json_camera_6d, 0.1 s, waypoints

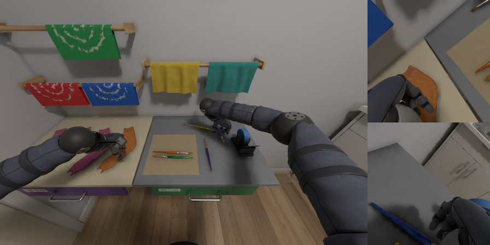R 211 58 711, 0 78 63, 99 -6 8, 12, tips 17 28 106, 17 66 107, 6 44 74, -10 40 67, -21 39 60. L -269 133 533, 0 78 63, 0 63 -78, 7, tips 15 -31 124, 15 -63 126, 6 -43 74, -10 -40 66, -21 -39 59. Base. Head 0 39. Camera 1316, 0 -78 -63
{"right": {"position": [0.211, 0.058, 0.711], "rotation": [-0.103, -0.622, 0.776, 0.995, -0.064, 0.081], "gripper": 0.012, "thumb": [0.017, 0.028, 0.106], "index": [0.017, 0.066, 0.107], "middle": [0.006, 0.044, 0.074], "ring": [-0.010, 0.040, 0.067], "little": [-0.021, 0.039, 0.060]}, "left": {"position": [-0.269, 0.133, 0.533], "rotation": [1.000, 0.001, 0.000, -0.001, 0.630, -0.776], "gripper": 0.007, "thumb": [0.015, -0.031, 0.124], "index": [0.015, -0.063, 0.126], "middle": [0.006, -0.043, 0.074], "ring": [-0.010, -0.040, 0.066], "little": [-0.021, -0.039, 0.059]}, "base": [0.000, 0.000, 0.000], "head": [-0.001, 0.681]}

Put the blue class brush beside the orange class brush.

{"right": {"position": [0.212, 0.059, 0.712], "rotation": [-0.112, -0.622, 0.775, 0.994, -0.070, 0.087], "gripper": 0.013, "thumb": [0.017, 0.028, 0.105], "index": [0.017, 0.066, 0.107], "middle": [0.006, 0.044, 0.074], "ring": [-0.010, 0.040, 0.067], "little": [-0.022, 0.039, 0.059]}, "left": {"position": [-0.270, 0.133, 0.533], "rotation": [1.000, 0.002, 0.000, -0.001, 0.630, -0.777], "gripper": 0.007, "thumb": [0.015, -0.030, 0.124], "index": [0.015, -0.063, 0.126], "middle": [0.006, -0.043, 0.074], "ring": [-0.010, -0.040, 0.065], "little": [-0.021, -0.039, 0.060]}, "base": [-0.001, 0.000, 0.000], "head": [-0.013, 0.677]}
